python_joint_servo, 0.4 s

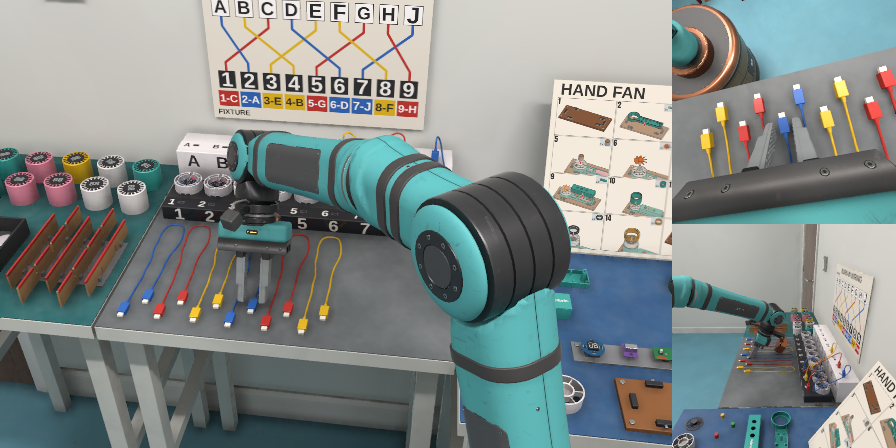R joints -1 17 96 17 89 35, 718 77 822, -37 28 -88, 60 80 0, 24. Base. Camera -111 387 1607, 70 -39 -59, -49 -87 0
arm.servo_j([-0.019, 0.292, 1.680, 0.292, 1.560, 0.604])
arm.gripper.move(0.024)
base.move(0.000, 0.000, 0.000)

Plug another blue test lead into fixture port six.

arm.servo_j([-0.018, 0.294, 1.686, 0.292, 1.554, 0.602])
arm.gripper.move(0.000)
